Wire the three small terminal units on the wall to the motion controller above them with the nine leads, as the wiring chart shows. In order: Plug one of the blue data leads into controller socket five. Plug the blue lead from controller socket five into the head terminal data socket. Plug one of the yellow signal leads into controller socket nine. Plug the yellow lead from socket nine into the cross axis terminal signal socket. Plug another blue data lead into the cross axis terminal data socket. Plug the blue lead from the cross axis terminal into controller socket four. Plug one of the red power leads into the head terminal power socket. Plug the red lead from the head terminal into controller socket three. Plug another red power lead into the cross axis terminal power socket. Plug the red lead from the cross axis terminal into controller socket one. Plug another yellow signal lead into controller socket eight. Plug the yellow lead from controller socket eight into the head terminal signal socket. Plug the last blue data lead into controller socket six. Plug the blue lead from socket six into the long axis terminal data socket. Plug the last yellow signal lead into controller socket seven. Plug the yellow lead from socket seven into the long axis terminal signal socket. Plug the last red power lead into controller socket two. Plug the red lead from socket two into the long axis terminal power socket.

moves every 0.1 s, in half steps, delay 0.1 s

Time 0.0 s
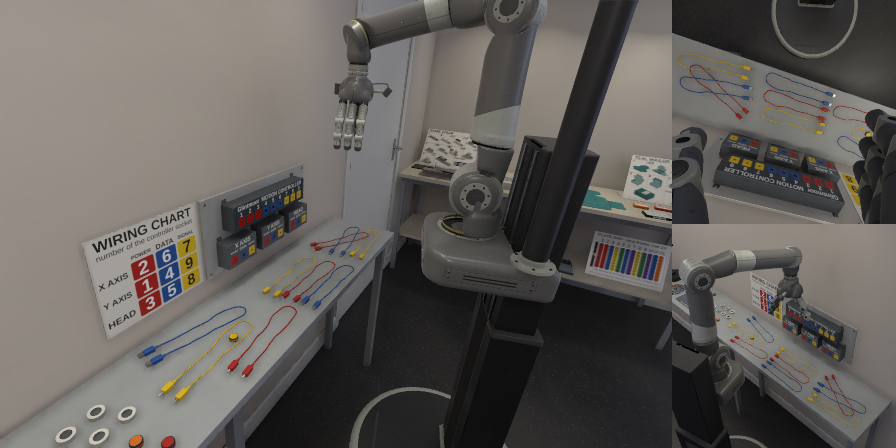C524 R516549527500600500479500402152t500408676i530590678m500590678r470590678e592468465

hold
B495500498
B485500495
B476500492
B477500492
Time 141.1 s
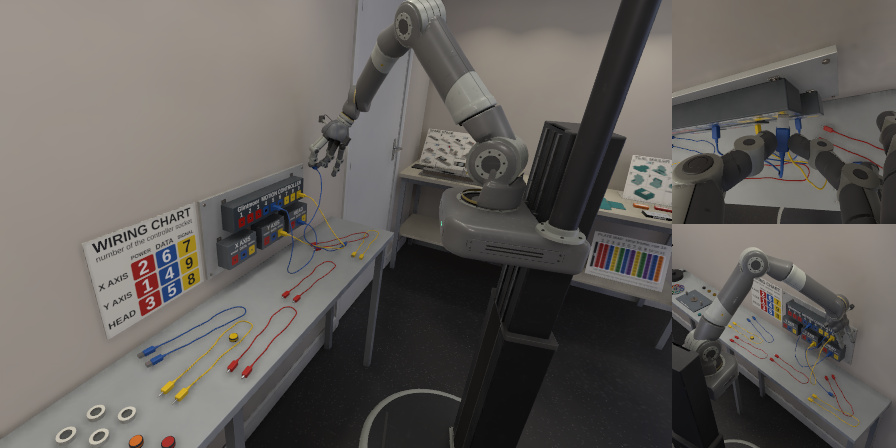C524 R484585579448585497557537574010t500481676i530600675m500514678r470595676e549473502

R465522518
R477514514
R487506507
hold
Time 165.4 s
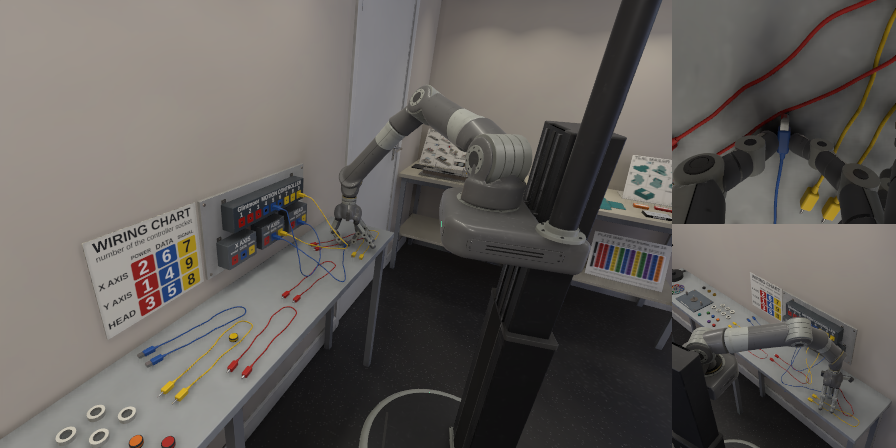C524 R519668586500600500600500496008t500482675i530612667m500514678r470613667e575525552

R498458499i500492505r500497502
R499440496
R500426485503496499500i500498501
R500416473503490497500i500498501r500499500
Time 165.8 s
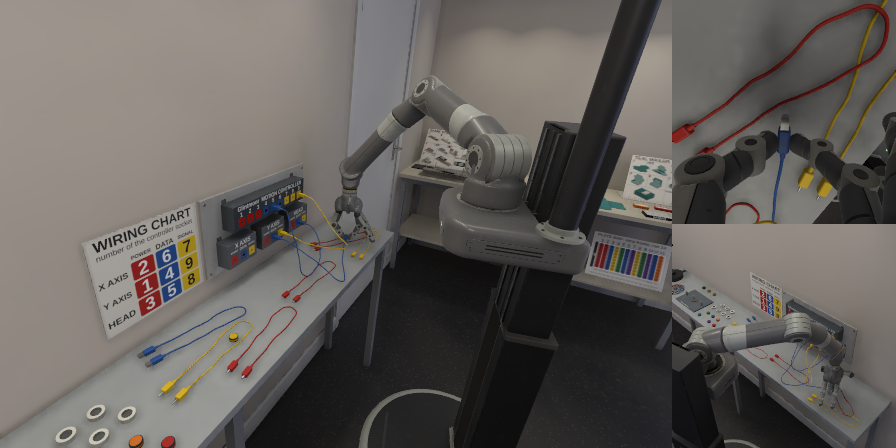C524 R520658585500600501600500496008t500483675i530604673m500514678r470608670e577518551

R500408454506484494500i500497501r500498501
R501404437507480492500
R499404429509478492500i500497501r500495503
R499404429509478492500i500496502
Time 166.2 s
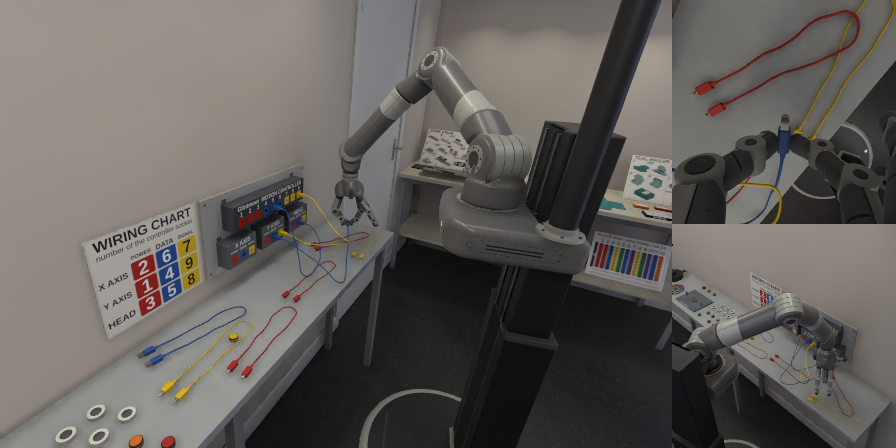C524 R519637574503600507600496509008t500483675i530601674m500514678r470607671e577498543

R499404429509478492500i500495502
R496406425509476492500
R485410420511474493500
R474418416511474493500
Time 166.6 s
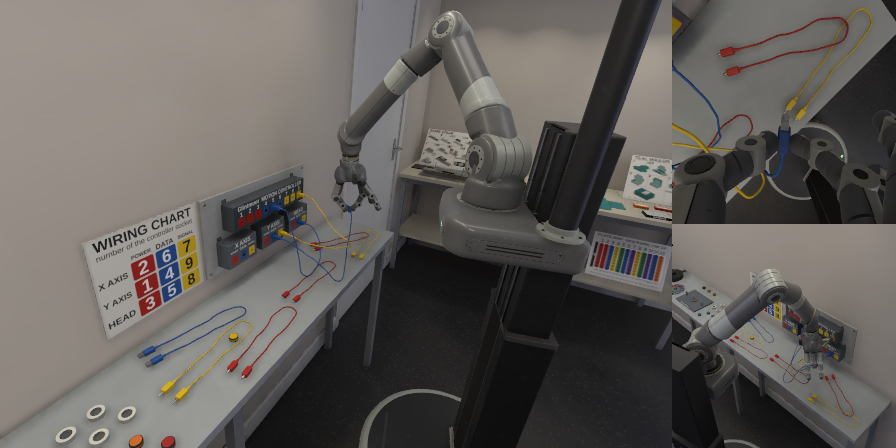C524 R519616558506599516596490526008t500483675i530596676m500514678r470602673e577477527

R458430414510474495500
R443444413512472495500
R431458413512472495500
R422468413512472495500
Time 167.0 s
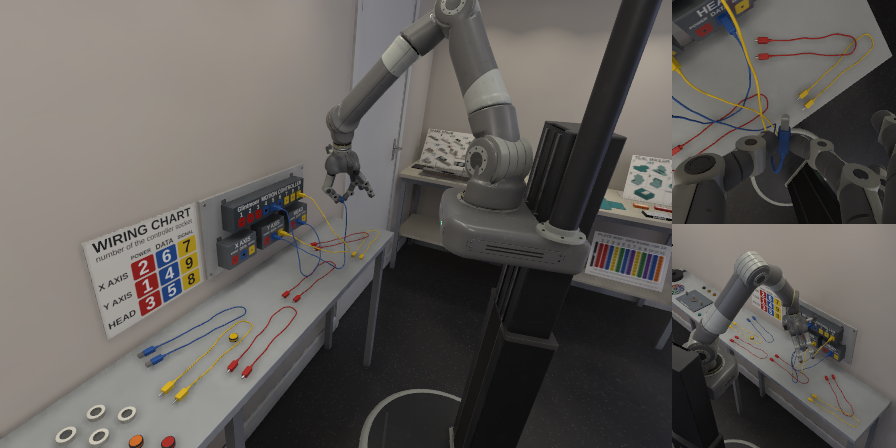C524 R510602542505597526589484542008t500483675i530595676m500514678r470602673e574465510

R418474414513472498500
R418476414513474500500
R420476414513474500500
R420476414513472500500e454510473
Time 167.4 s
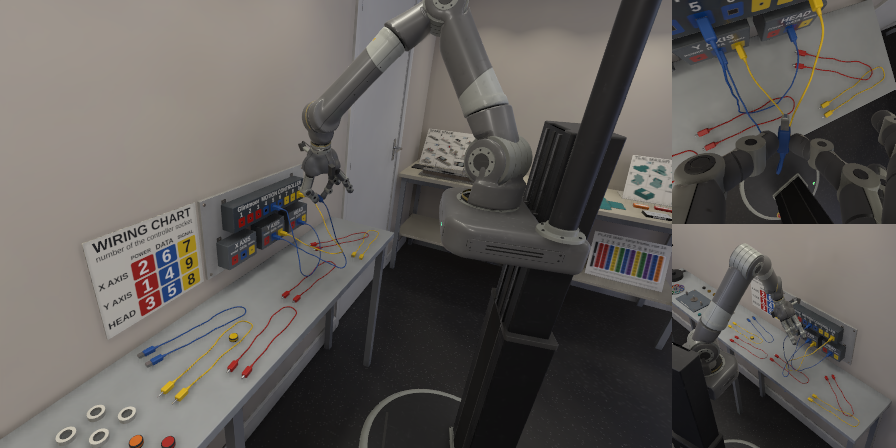C524 R492596523501593536578477558008t500483675i530595676m500514678r470602673e564464501

R421476417512472502500e455512476
R421476417512472502500e454514473
R421476417514472502500e453516471
R419478416513472504500
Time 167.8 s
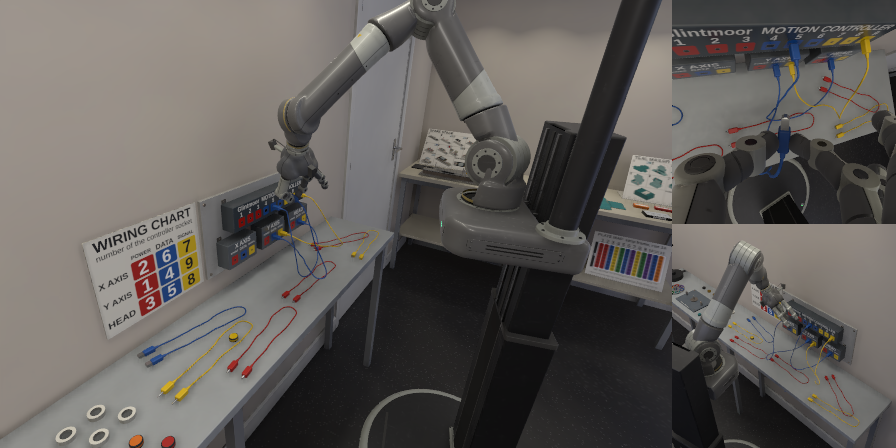C524 R471590502491589545562470572008t500483675i530595676m500514678r470602673e553466495

R419480424511474505500
R417484436509476505500
R414494459508480502500
R416502482508484502500
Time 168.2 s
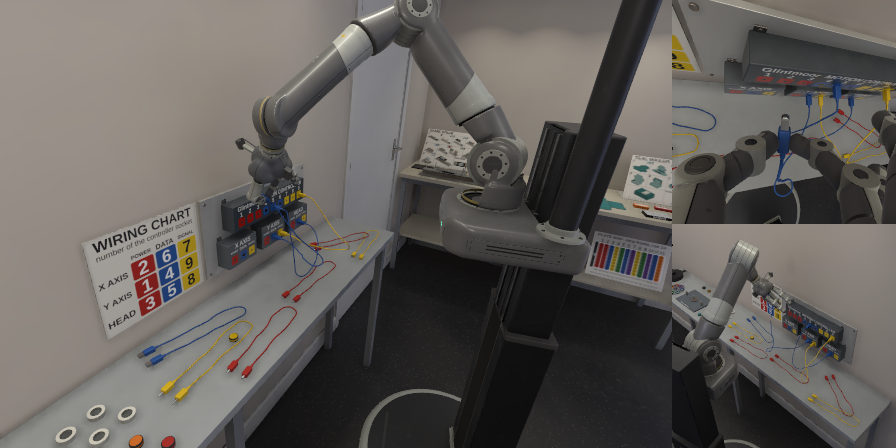C524 R455586488481585549550465579008t500483675i530595676m500514678r470602673e542471488

R422508503503490503500
R431512518501494504500e462542513
R442514526
R449514528
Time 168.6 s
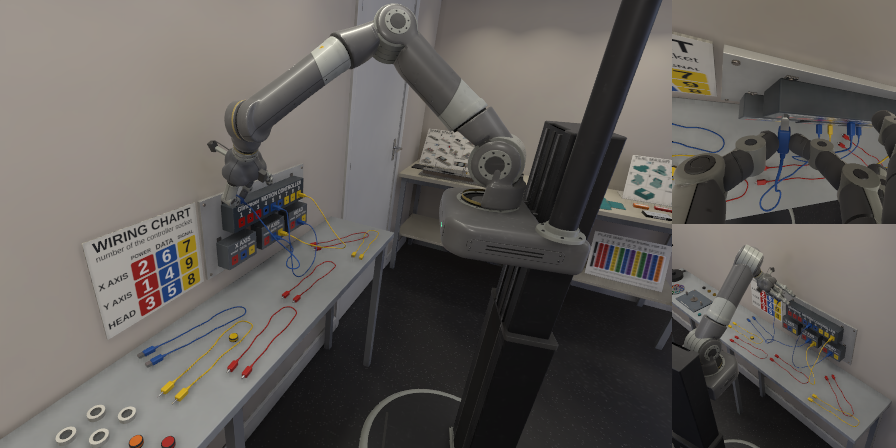C524 R435588488476583551543462582008t500483675i530595676m500514678r470602673e532481488

R462510522
R476508516
R489504509
hold
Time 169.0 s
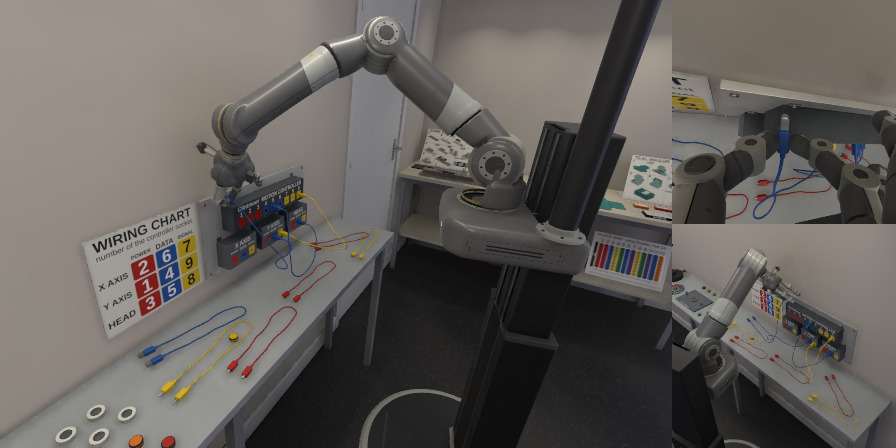C524 R428590492475583550543463582008t500483675i530595676m500514678r470602673e527487490

hold
hold
hold
hold
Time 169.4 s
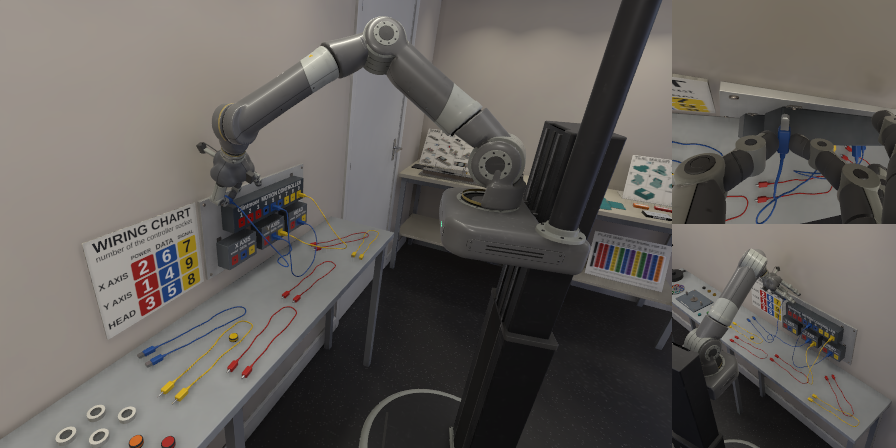C524 R428590492475583550543463582008t500483675i530595676m500514678r470602673e527487490

R501498503
hold
R499500502
hold
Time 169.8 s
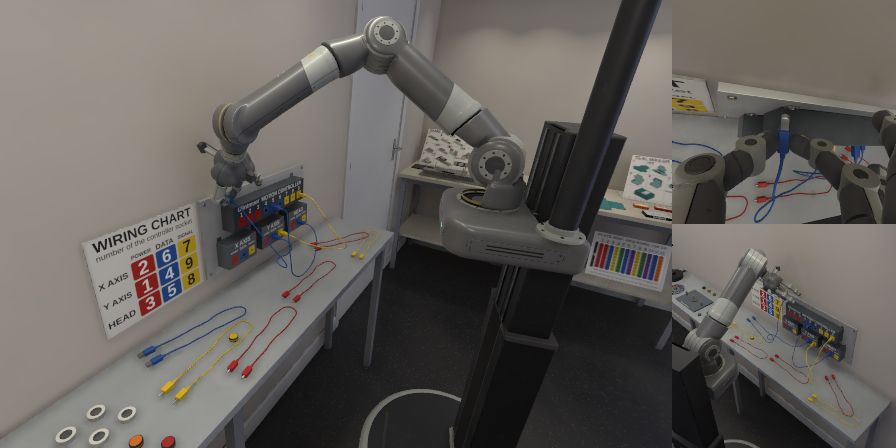C524 R428590492475583550543463582008t500483675i530595676m500514678r470602673e527487490

R500500500
hold
hold
hold
